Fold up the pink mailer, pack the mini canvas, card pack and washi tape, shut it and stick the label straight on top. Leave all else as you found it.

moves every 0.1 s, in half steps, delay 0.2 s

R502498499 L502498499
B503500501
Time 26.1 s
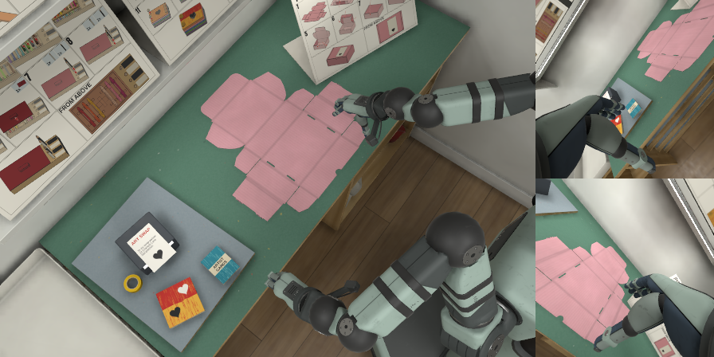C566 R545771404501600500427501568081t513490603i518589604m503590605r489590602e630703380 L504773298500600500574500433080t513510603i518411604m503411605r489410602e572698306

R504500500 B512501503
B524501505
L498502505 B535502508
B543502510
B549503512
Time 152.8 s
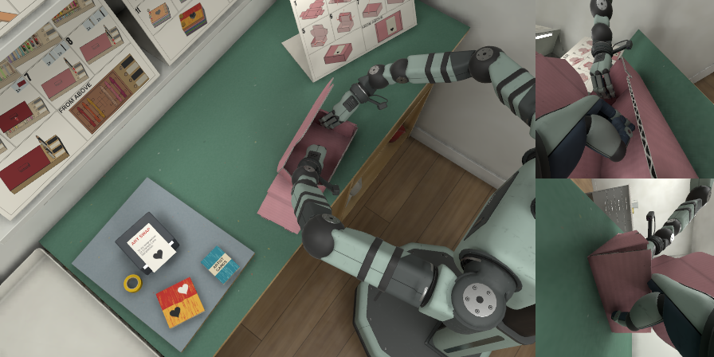C566 R535826436439579503455468417010t510527604i518549605m503551605r490553603e630759437 L525828403504598518473518405000t518463568i514459605m505463562r491466556e520740321

hold
Rt504517494i499494497m501496498
Rt506529487i499487494m501492496r500494498
Rt509541475i499479489m501488494r501492497
Rt509541474i499479489
Rr501492497
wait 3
Rt509535480i500483491m500490495r500493497
Rt507529486i500487494m500493496r500494498
R501554497t506521492i501491497m500495498r500495498
R499556498t506517495i501494498m500497499r501496499
Rt505514496i500495499r501497499
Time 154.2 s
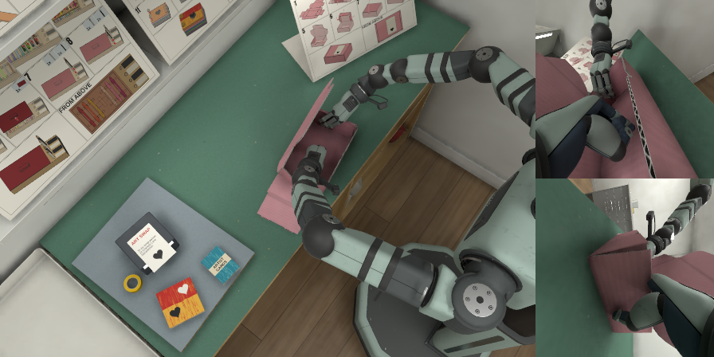C566 R536827436440580503454469417009t509528604i517549604m503551605r489552603e629759437 L525829403504598518473518405000t518463568i514459605m505463562r491466556e520740321

Rt505512497i500497499m500498499
Rt504511497
Rt504510497i500498499m500499499
Rt504511497m500498499
R501544497503500497500t505515496i500495498m500497499
R501528497505500496500
R499514498506500498500t505515495
R499502496506500498500
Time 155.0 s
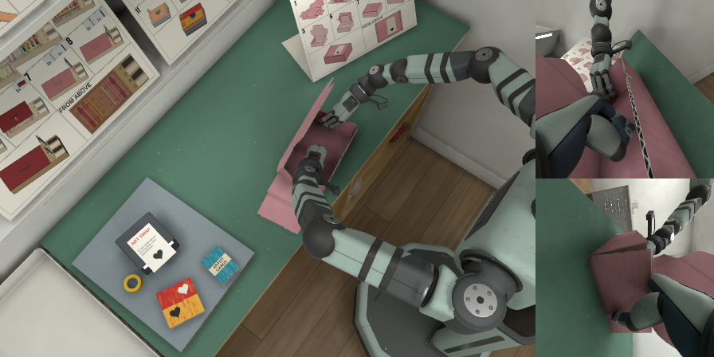C566 R536827436441580503454469417010t509527604i518549605m503551605r490553603e630758438 L525829403504598518473518405000t518463568i514459605m505463562r491466556e520740321

R499496496505498490500
R498494494505496479500i499494498
R496496495505496470500 Li498488503
R496498495504494466500t502515495
R498500494503494464500r500499500
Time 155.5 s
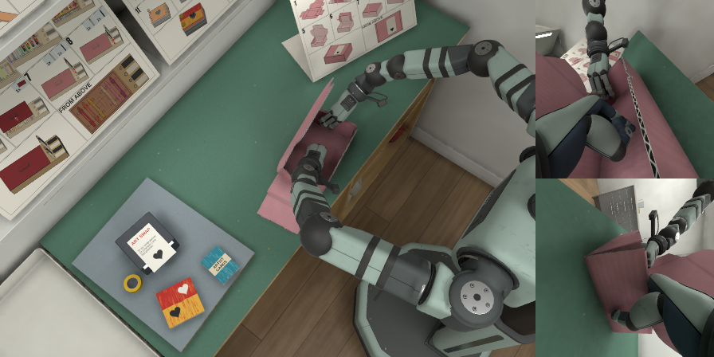C566 R535826436450586506453478415010t511527604i518549605m503551605r490552602e626752438 L525829404505598518473518405000t518463568i515461604m505463562r491466556e520739321

R498502494504494462500t501516495
R498504494504494460500 Li498488503
R498504494503496463500r500498499
R499502496503498475500 Li498487503
hold
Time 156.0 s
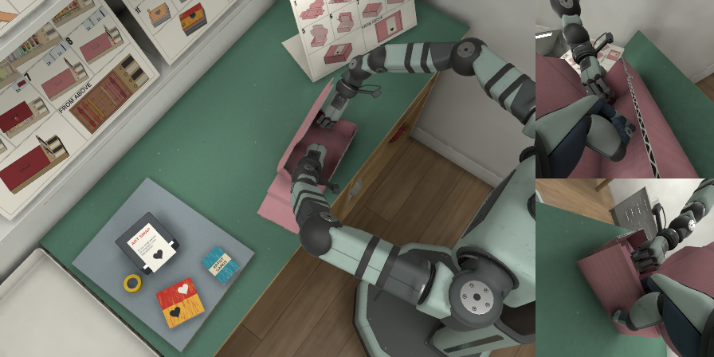C566 R535826436478597507453496412010t510527604i517549605m503550604r490550602e609746430 L525828404505598518473518406000t518463568i515461604m505463562r491466556e520739321

R503504497
hold
L502516495
L502480495
L505440496498496501500e491456482
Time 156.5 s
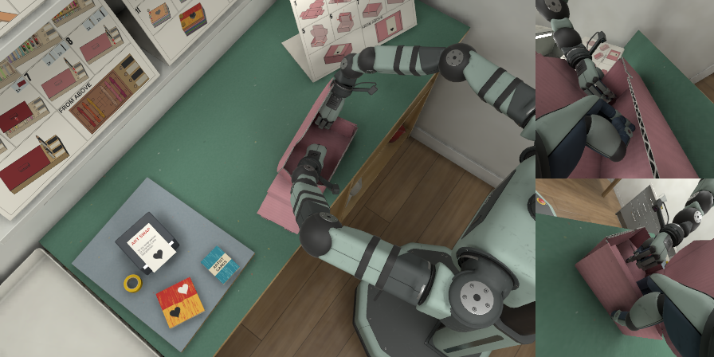C566 R535826436484598508453500412010t511527604i517549605m503550604r490549601e607745429 L525828404505598518473518405000t518463568i515460605m505463562r491466556e520739321

L513418501503484501500i500499500e491442476
Rt500515495m500499500 L523426499506472500500i501507498
L530442501506464500500i501507498
L529456504506464500500i501503499
L530466512506464500500
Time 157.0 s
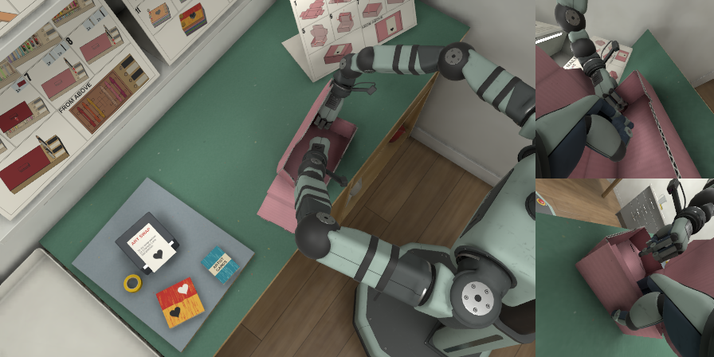C566 R535826436485598508454500411010t510528604i517550605m503551605r490550602e607745429 L528814404503598520487520403000t518463568i514459605m505463562r491466556e518727316

L532474516506464500500i500499500
L535482523504464500500i500499500
L537490529505464502500i499500500
L537498535505464502500
L538502537505464502500i500499500
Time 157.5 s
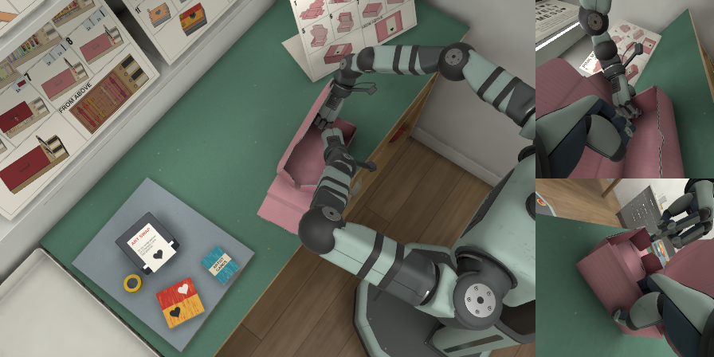C566 R535826436485599508453500411010t510528604i517550605m503551605r490550602e607745429 L536807408495597525519525405000t518463568i515462604m505463562r491466556e522723322

L537504539505464502500i500498501e540536564
L538506541505464502500i500499500
L534516549505464502500
Rt500514495 L534522553503466503500
L522518534501478502500
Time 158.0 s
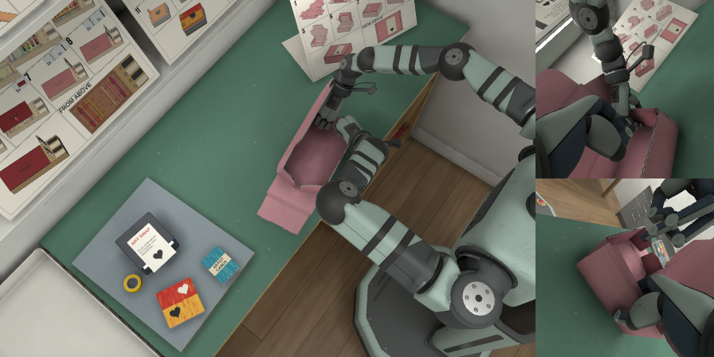C566 R535826436485599508453500411010t510528604i517550605m503551605r490550602e607745429 L545808419485595526547530417000t518463568i515462604m505463562r491466556e534732339

Li499497501
hold
Li500499501
Li500499500
Li500499500
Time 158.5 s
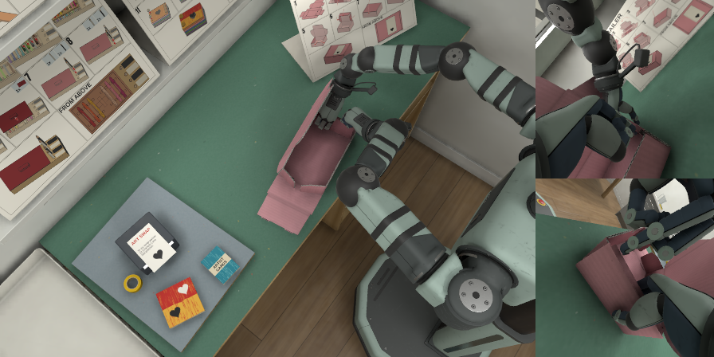C566 R535826436485599508453500411010t510528604i517551605m503551605r490550602e607745429 L548811425481595525557531424000t518463568i515461604m505463562r491466556e540737345

L501498497
Li500501500
hold
Rt499513495i500492497 L499498496i500501500
Li500499500
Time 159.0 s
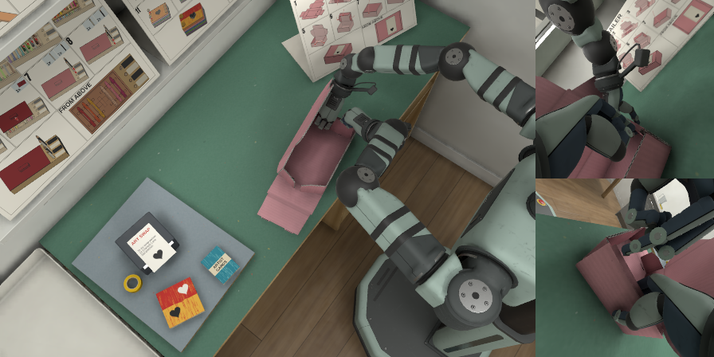C566 R535826436485599508453500411010t510529604i517551605m503551605r490550602e607745429 L548811425481595525557531424000t518463568i515460604m505463562r491466556e540737345

hold
L501504497
L501510497
L500516496i500499501
L500522496
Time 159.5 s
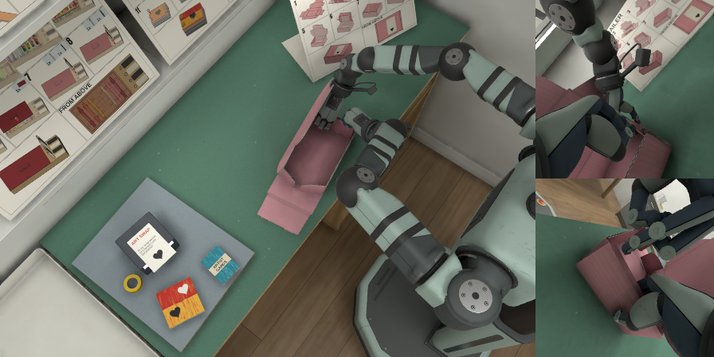C566 R535826436485599508453500411010t509528604i517550605m503551605r490550602e607745429 L548811425481595525557531424000t518463568i515462604m505463562r491466556e540737345

L500526496500500500500
Li499497501
hold
hold
Li499496501
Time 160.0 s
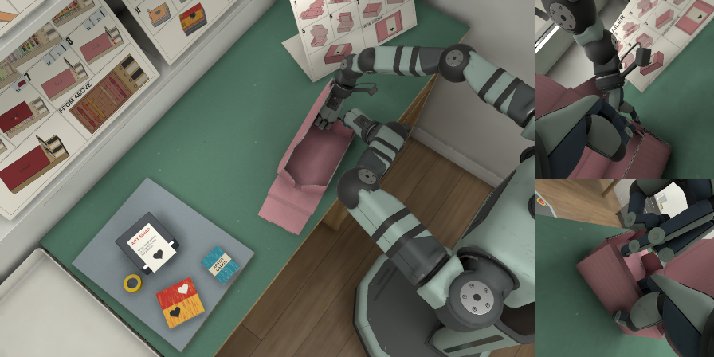C566 R535826436485598508453500412010t509528604i517550605m503551605r490550602e607745428 L548811425480594528557534425000t518463568i515462604m505463562r491466556e540738345

L499530496
L499536496
L500538494i499498501
L500538494i499496502
Li499497501
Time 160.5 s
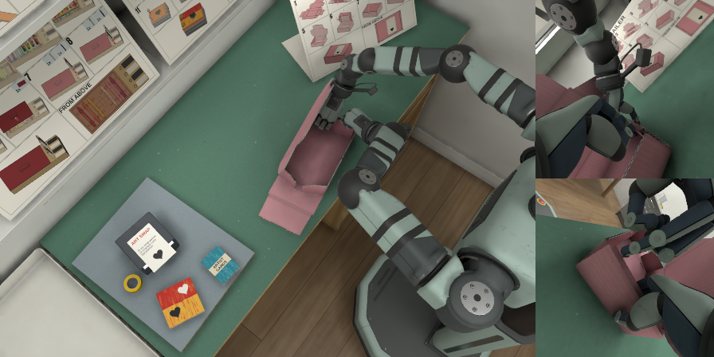C566 R535826436485598508453500412010t508528604i517550605m503551605r490550602e607745428 L548811426480594528557535426000t518463568i515462604m505463562r491466556e540738345

Li499495501
hold
Rt504524490i500487495m501494497r500497499 Li499494502
Rt507536480i499479490m501490495r500495498
Rt508540476i499477489m501489495r500494498
Ri498477488 Li499494502
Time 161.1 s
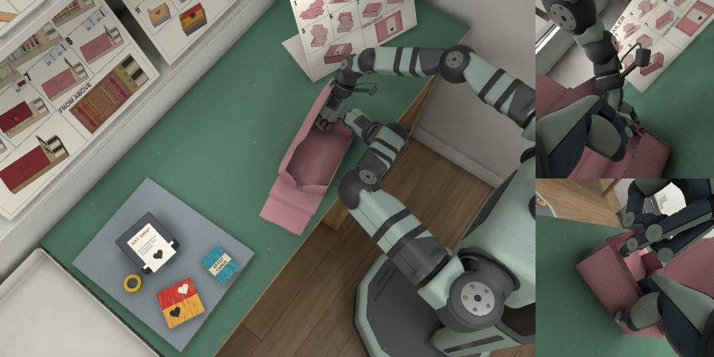C566 R535826436485598508453500412009t508529604i518550604m503550604r489550602e606745428 L548811426480594529557535426000t518463568i515461604m505463562r491466556e540738345

Rt508539475
Rt509539475r501494498
Rm500489495 Li499494502
hold
hold
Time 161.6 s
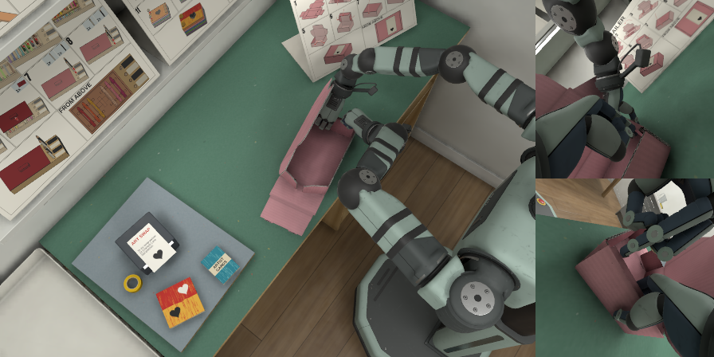C566 R535826436485598508453500412008t508530604i518550604m503550605r489550602e606746428 L548811426481594529557535426000t518463568i515461604m505463562r491466556e540738345

Li499493502
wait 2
R502506499 L496540495
R502512499
R502518499 L496542495
R502522499 L496544495
hold
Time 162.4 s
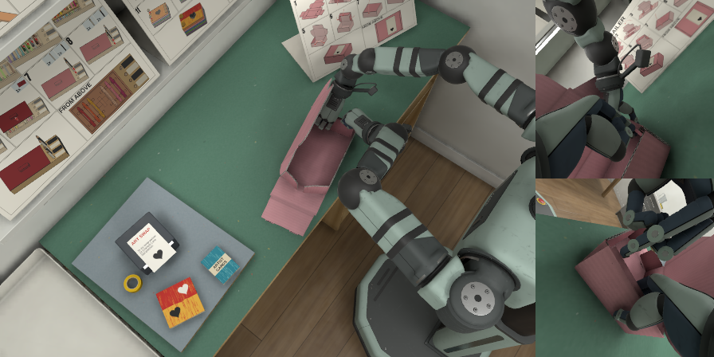C566 R535826436484598508453500412008t508530604i518549604m503550605r489550602e606746428 L548811426480594529557535426000t518463568i514459605m505463562r491466556e540738345

Li499495501
Li499496501
Li499496501
Rt507531484i499483492m501492497r501495498 Li499496501
R502510499t502512496i500494498m500497499r500498499 Li499497501
R504502499t499500500i499500500m500501500r500501500
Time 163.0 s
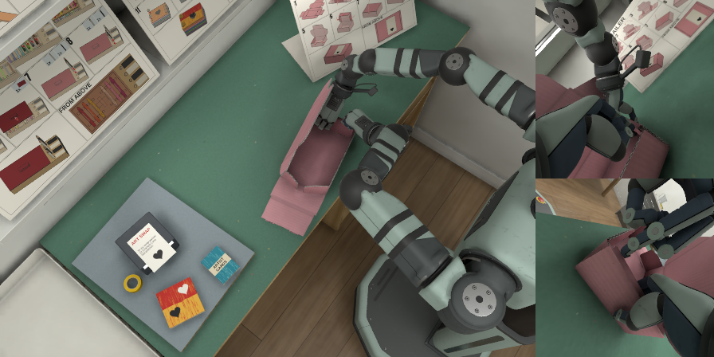C566 R535827436484598509453500412008t508529604i518549604m503550604r489550602e606746427 L549811425480594529557535426000t518463568i514458605m505463562r491466556e540738345

R504500500t500500499i498501500
Rt501500500i499501500m500501500r500501500 Li499495501
Ri499501500m500501500r500501500 Li499496501
Rt501498500i499503500m500503500r500503500 Li499495501
Rt501497500i500504500m500504500r500504500
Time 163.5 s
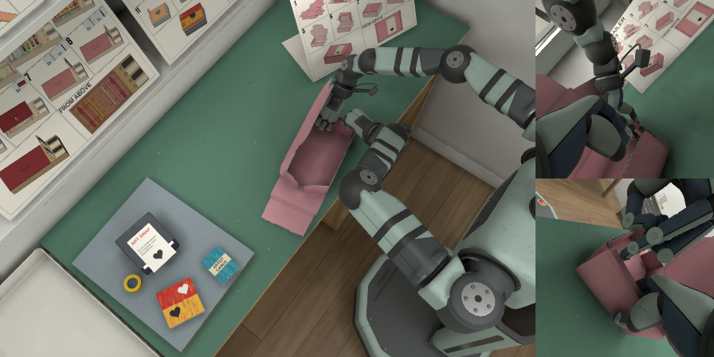C566 R536826435485599508453500412013t507526604i518552605m503552605r489552602e607745428 L548811426480594529557535426000t518463568i514459605m505463562r491466556e540738345

R496502501i500503500m500502500r500503500
Rt502497500
Rt503499500
Rt503500500i500499500 Li499494502
Rt503501500m501500500
Ri500500501
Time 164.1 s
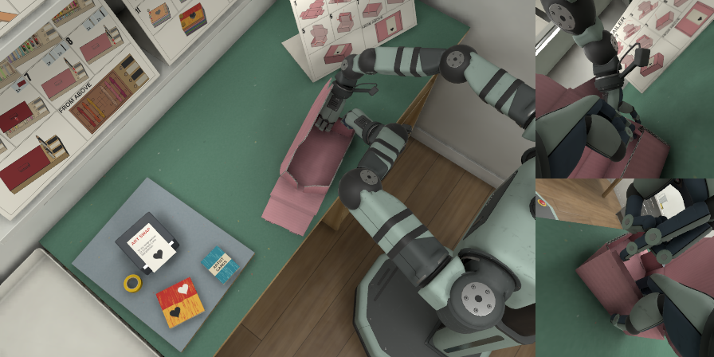C566 R536826435485599508453501412020t510523604i518555605m503555605r489555602e607745428 L548811426480594529557535426000t518463568i514460605m505463562r491466556e540738345

Li499496501
R495504504
R494506507 Li499497500
R494508507
Re492512490 Li499494501
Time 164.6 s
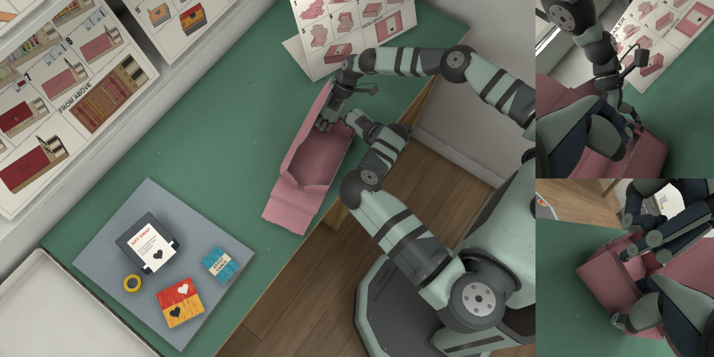C566 R536826435485599508453500412019t512524604i518555606m504555605r489555602e606746428 L549811426480594529557535426000t518463568i514458605m505463562r491466556e540738345

R497504503 Li499498501
hold
Li499498501
Rt500502501i500495500m500497501r500497500 Li499498501
Rt500504501i500493500m500496501r500496500
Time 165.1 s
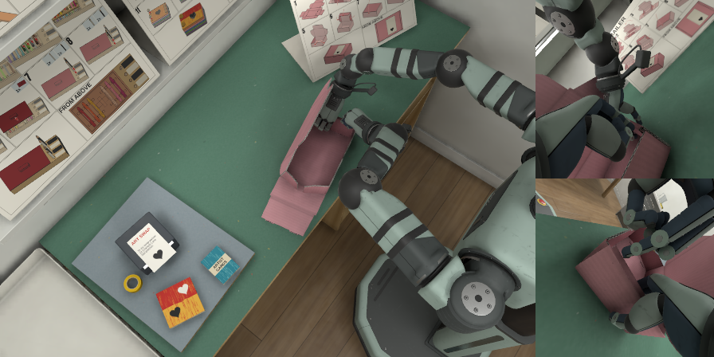C566 R535827436485599508453500412019t512524604i518555606m504555605r489555602e605747426 L548811426480594529557535426000t518463568i514459604m505463562r491466556e540738345

Ri500493499m500495500r500496500 Li499499501
Rt500506499i500498499m500494499r500496500
Rt500502499i500497499m500498499r500495500
Rt501507498i499495499r500493500
Rt502511497i499492498m500498499r501499500
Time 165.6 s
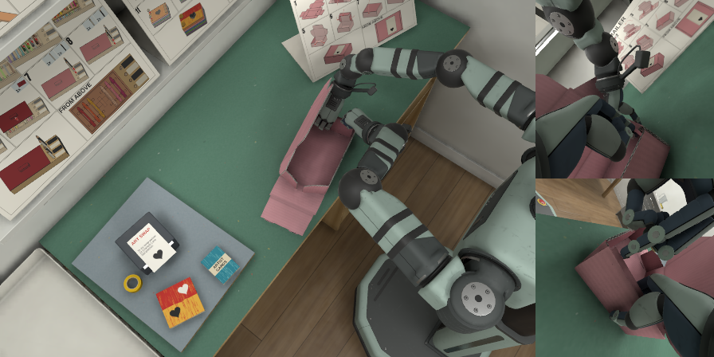C566 R535827436485599508453500412012t512526605i518551606m504550606r489550602e605747426 L548811426480594529557535426000t518463568i514459605m505463562r491466556e540738345

Rr501498499
Ri500494498r501497499
Rr500498499
hold
Rr500498499 Li500502499
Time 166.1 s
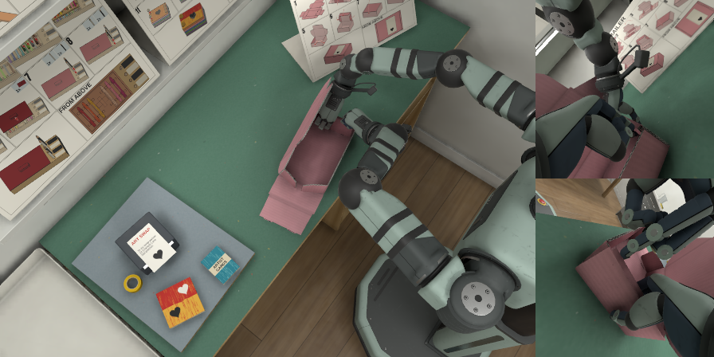C566 R535827436485599508453501411011t512527605i518549606m503550605r490549603e605747426 L548811426480594529557535426000t518463568i514458605m505463562r491466556e540738345

hold
Li500503499
hold
Li500504499
Li500503499
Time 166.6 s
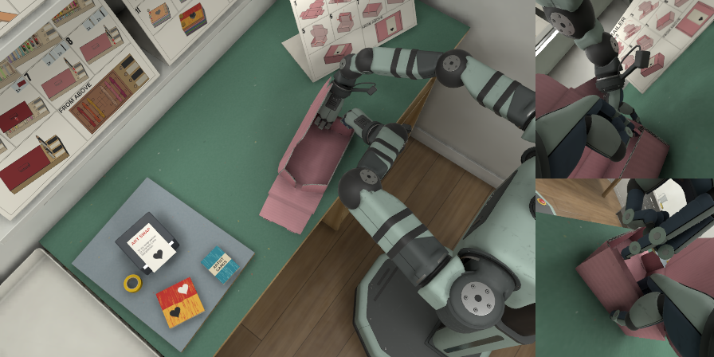C566 R535827436485599508453501412011t512526605i518549606m503550605r489549602e605747426 L548811426480593529557536426000t518463568i514457605m505463562r491466556e540738345

L497530493i501504499
L497508493
L506494487497498503500i501505498
L522484474506492510500
L540480465519488516500i499500500
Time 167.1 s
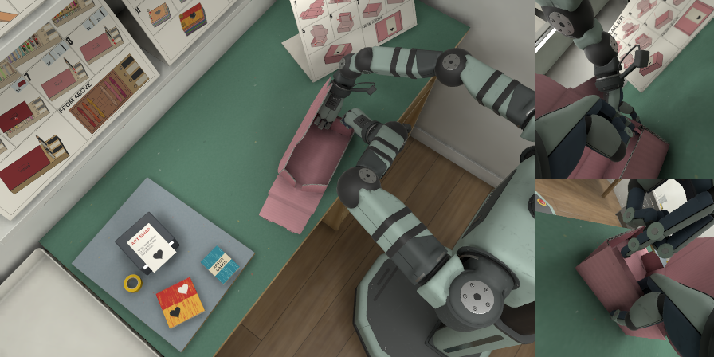C566 R534827436485599508454500411010t512527605i518549606m503550605r489549602e605747427 L548811425479594527557534425000t518463568i515461604m505463562r491466556e540738345

L549492460525486520500i499498501e524586508
R503502497500500500500 L540508465528488523500i500498501e525608499
L523526472529492525500e523592493
L506538476529494525500e520552496
L498546477529496525500e526532505
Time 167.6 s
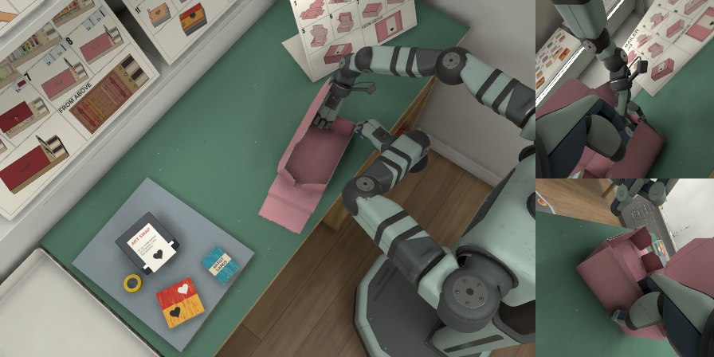C566 R535827436485599508454500411010t512527605i518549606m503550605r489549602e605746427 L556811418460581543555558440000t518463568i515460605m505463562r491466556e546757346

R503502497 L495536483523498521500e527518509
L498518490
L500504496503500503500
L501500497
hold
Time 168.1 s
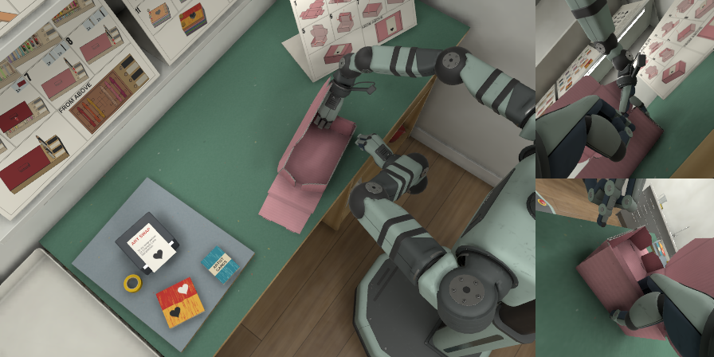C566 R535827436485599508454500411010t512527605i518549606m503550605r489549602e605746427 L556818415449567553546574451000t518463568i515460605m505463562r491466556e550762346

L501498504
L502498516
L501498525
L501498525
L497498520
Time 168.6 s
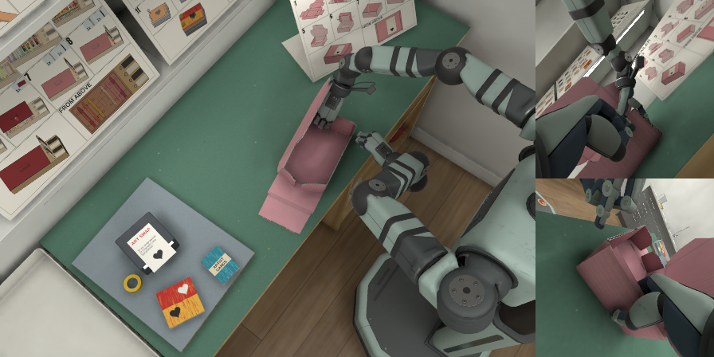C566 R535827436485599508454500411010t512527605i518549606m503550605r489549602e605746427 L556818418449567554546574451000t518463568i515460605m505463562r491466556e553760349

L492498512
L490498506
L489498504
L492500501
L496500500
